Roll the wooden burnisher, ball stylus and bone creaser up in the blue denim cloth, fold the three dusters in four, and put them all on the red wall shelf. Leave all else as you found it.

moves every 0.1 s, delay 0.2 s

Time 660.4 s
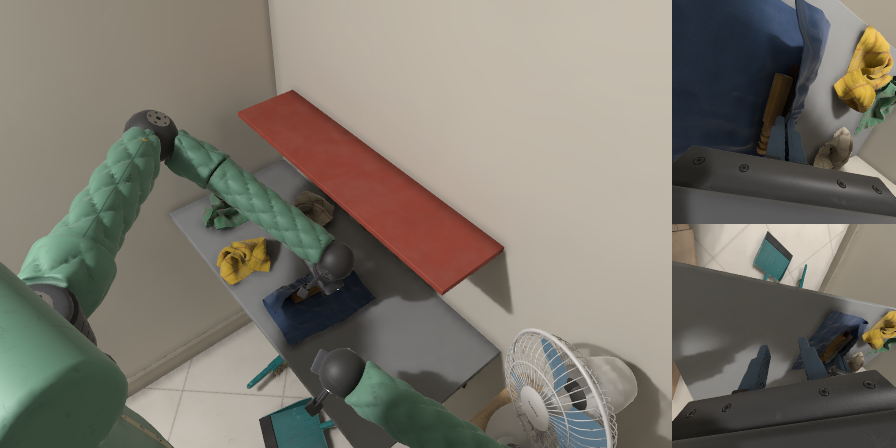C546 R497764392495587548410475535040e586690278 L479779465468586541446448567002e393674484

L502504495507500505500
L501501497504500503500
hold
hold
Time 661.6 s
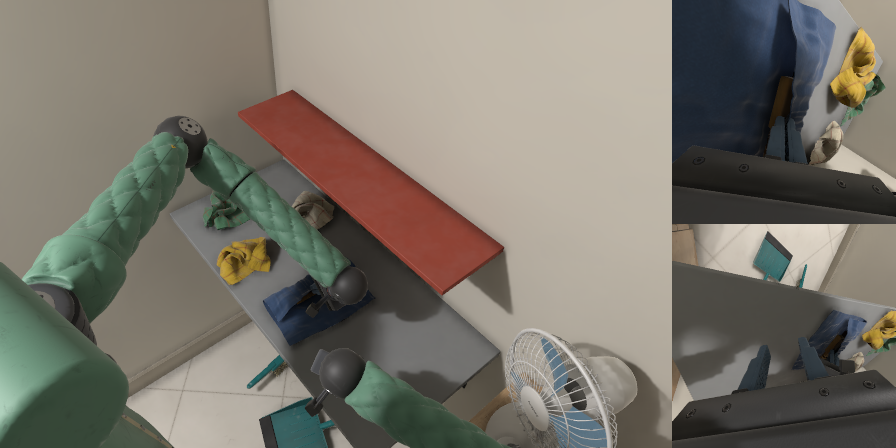C546 R497764392495587548410475535040e586690279 L481783463459575552453434558002e407677483

hold
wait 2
L500498498501499501519
L502498496
L504497494500500500519
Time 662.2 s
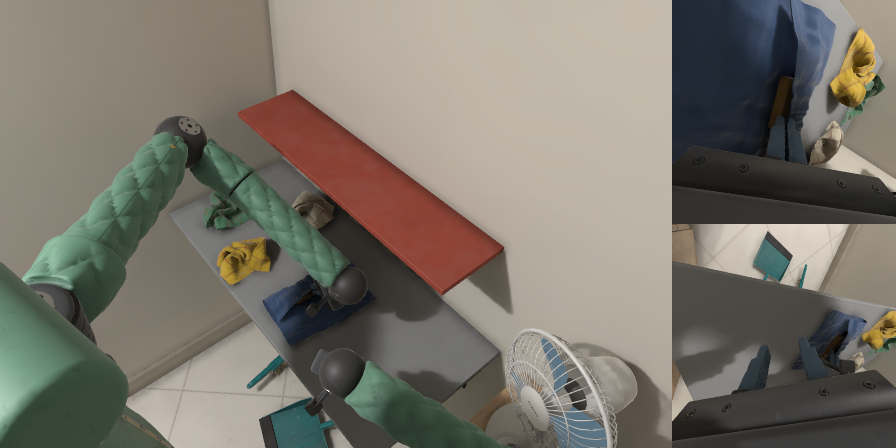C546 R497764392495587548410475535040e586690279 L481783463459575552453434558002e407677483

L505496491498500499500
L507496489497500498503
L508495488494500496500
L508495488492500494500
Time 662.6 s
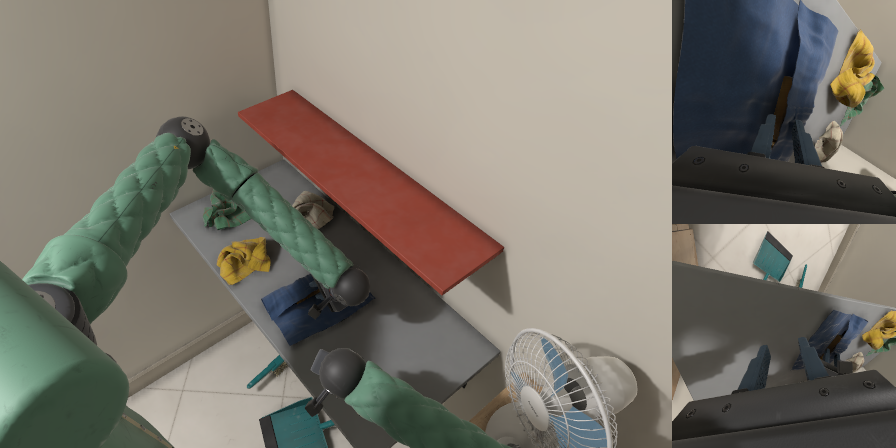C546 R497764392495587548410475535040e586690279 L482782461459575551453434558025e408677483

L509494488489500491500
L509494488488500490504e487498502
L509493488487500490500
L509494487487500490500
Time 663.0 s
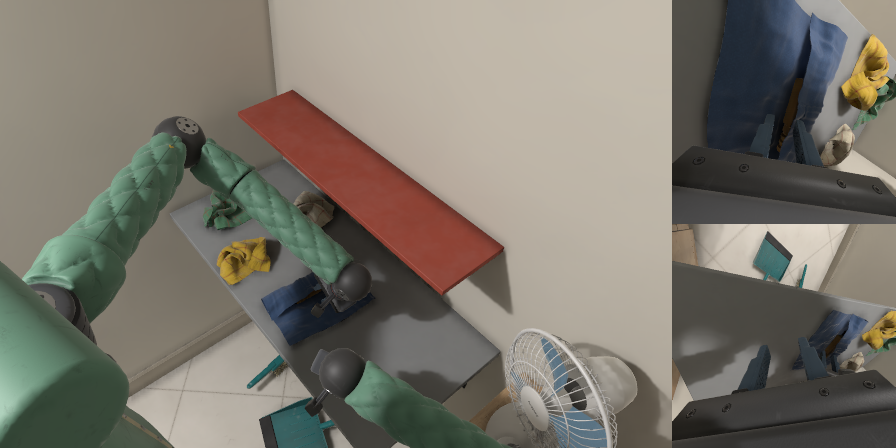C546 R497764392495587548410475535040e586690279 L486781457466584542447445565028e405677483

L509496488487500489500
L508499488487500489500
L508502489487500490500
L508504489487500490500
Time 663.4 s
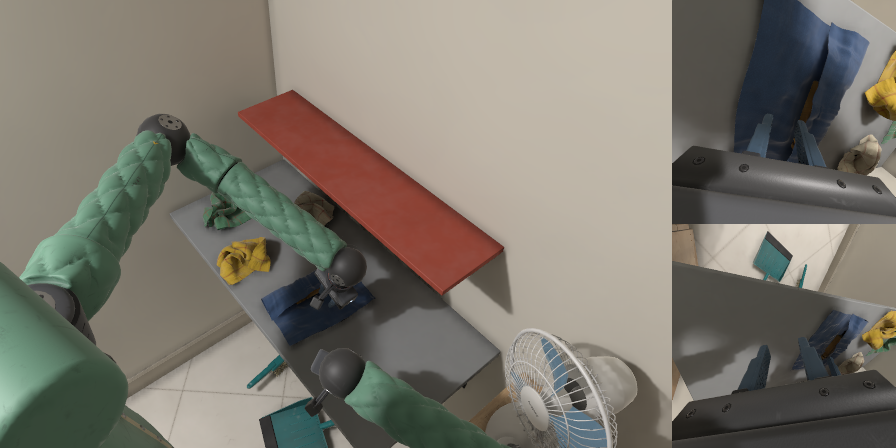C546 R497764392495587548410475535040e586690279 L490779452479594526441467573032e396676484

L507504490488500490500
L505504492489500492500e489505500
L504502494492500494500
L503500496496500496500
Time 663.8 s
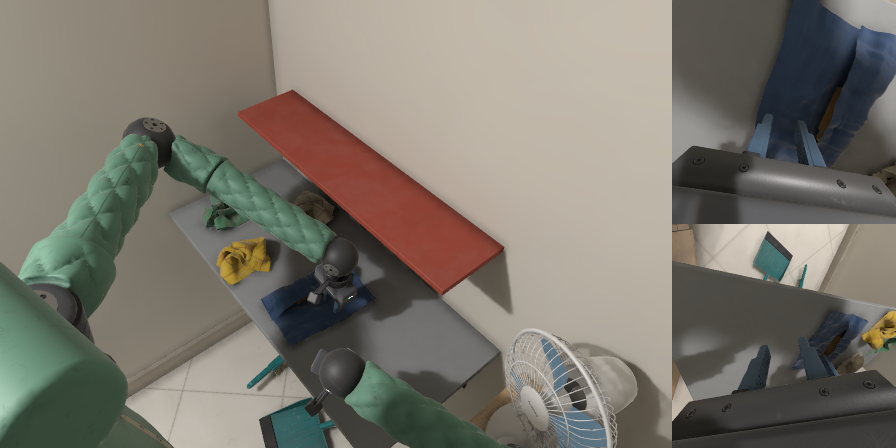C546 R497764392495587548410475535040e586690278 L494781448493599508438490577032e387679484

L501499497
hold
hold
hold
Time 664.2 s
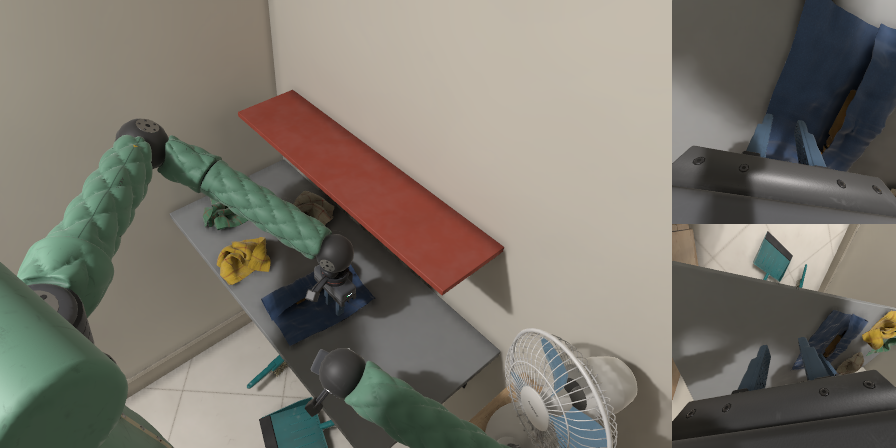C546 R497764392495587548410475535040e586690278 L495782447500600501437499578032e384680484

L499500499
L499502499
L499505499
L499508499499500500500
L500510499
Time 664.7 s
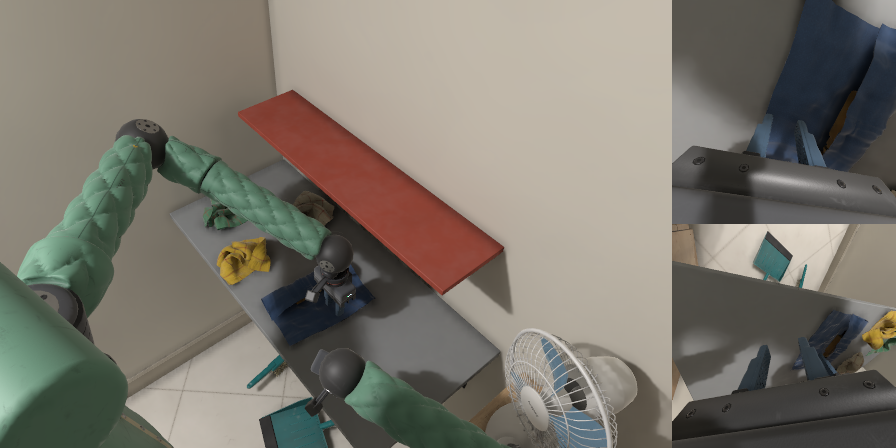C546 R497764392495587548410475535040e586690278 L495783447500600501437499578032e384680484

L500509499
L500506499
L499503499
L499501498
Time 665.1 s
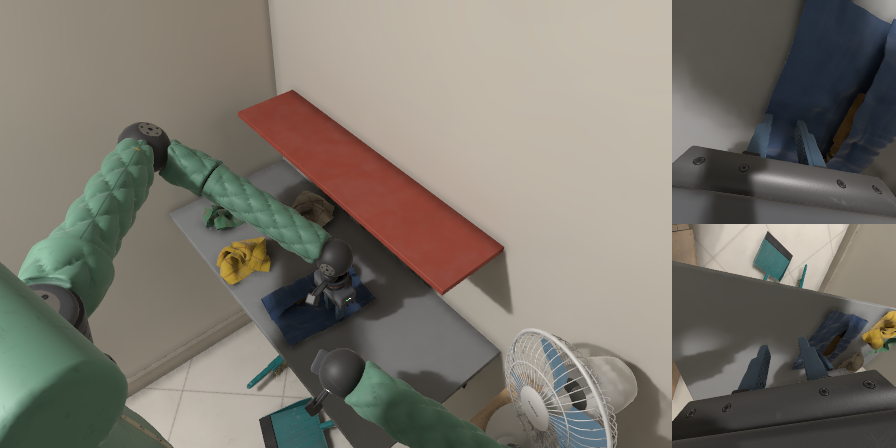C546 R497764392495587548410475535040e586690278 L495787447500600499437500578032e385682484

hold
hold
L500498499
hold
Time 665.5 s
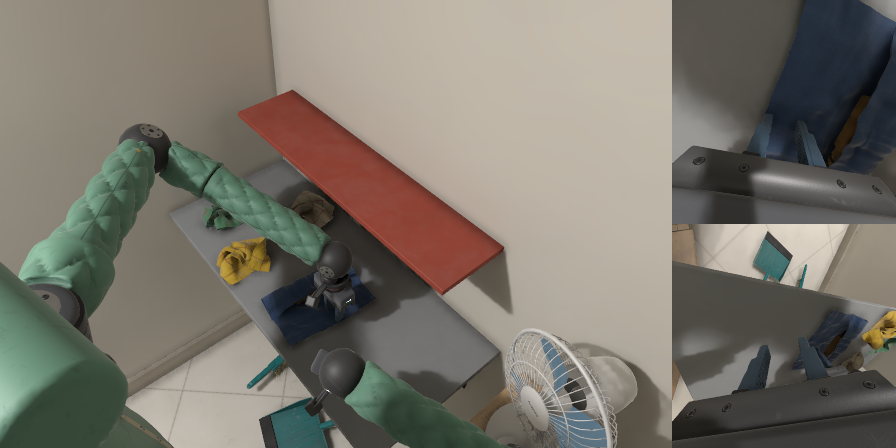C546 R497764392495587548410475535040e586690278 L495789447500600500437500578032e385683484

L500500499
L500503499
L499504499
L499504499
L500504499
L500498499500500500497
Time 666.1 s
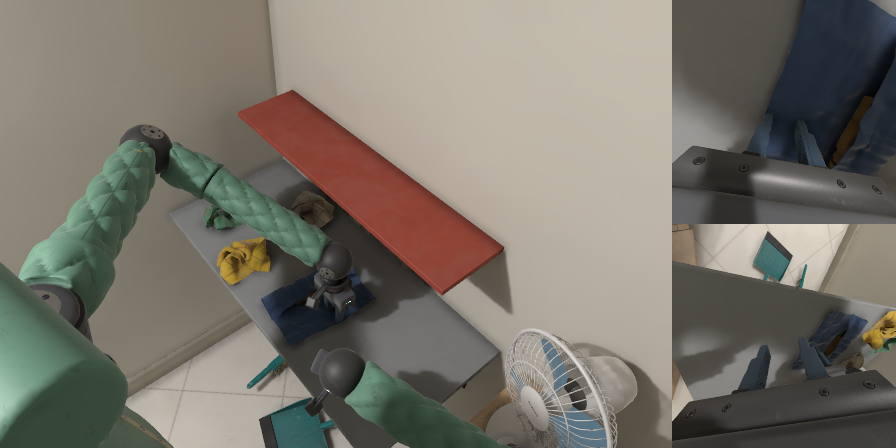C546 R497764392495587548410475535040e586690278 L495790447500600499437500578032e386683484

hold
L500499499
hold
hold
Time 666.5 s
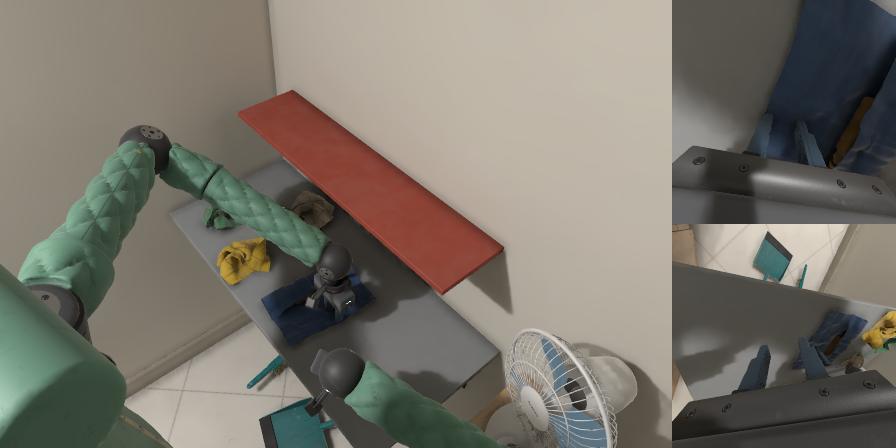C546 R497764392495587548410475535040e586690279 L495790447500600499437500578029e386684484

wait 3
L500500499
L500501499
L500501499500500500497
hold
hold
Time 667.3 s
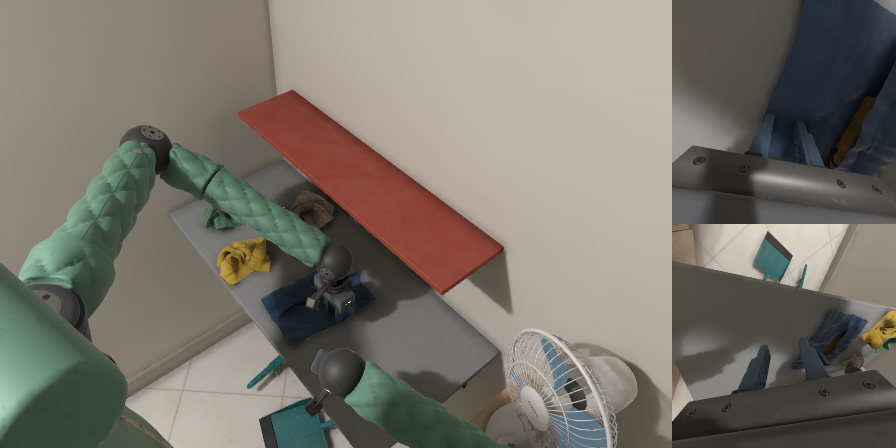C546 R497764392495587548410475535040e586690278 L495790447500600499437500578029e386684484

hold
hold
hold
L499501498501500500495
hold
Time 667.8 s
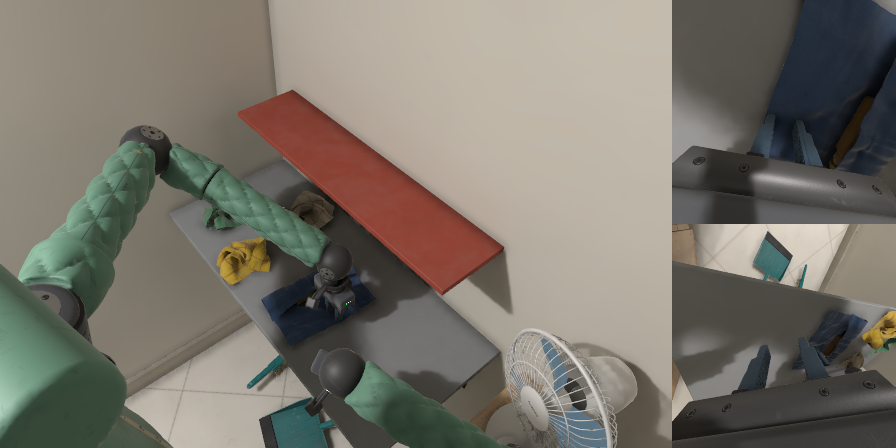C546 R497764392495587548410475535040e586690279 L495790447500600499437501578026e386684484

L499500499500500500496
L499501499
L499501499500500500497
hold
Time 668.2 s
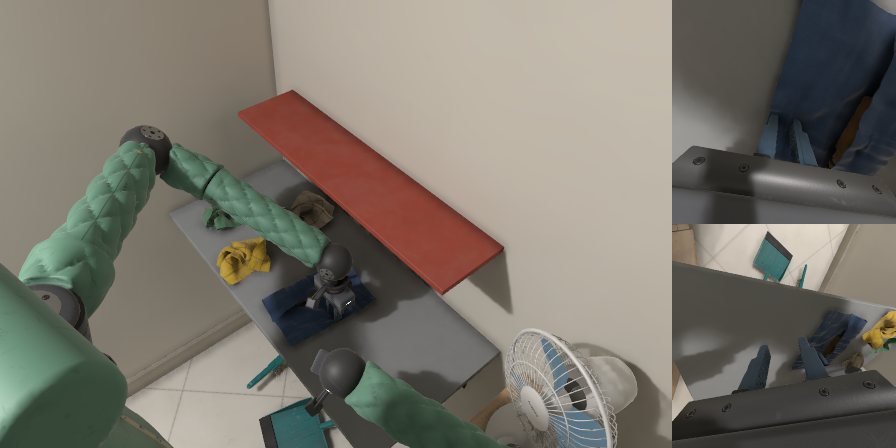C546 R497764392495587548410475535040e586690279 L495790447500600499437501578018e386684484

L499501499500499501495
hold
L499501499500500500497
hold
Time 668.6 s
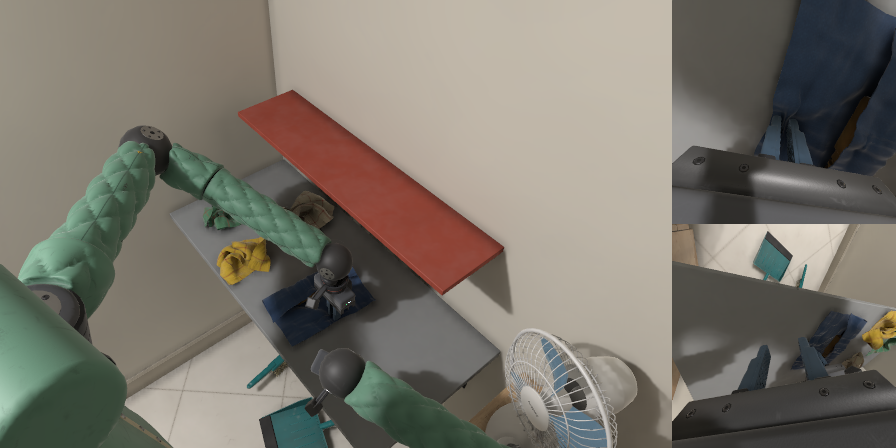C546 R497764392495587548410475535040e586690279 L495790447500600499437500578010e386684484

L499501499501500500497
hold
hold
hold
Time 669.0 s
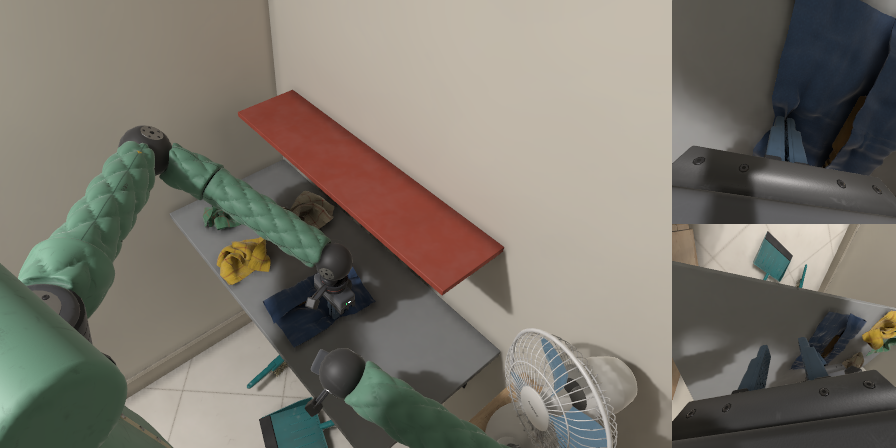C546 R497764392495587548410475535040e586690279 L495790447500600500437500578002e385684484

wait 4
L499498499499500500500
L499495499
L498489501498500498500
L497482502497500497500
L495478504495500496500
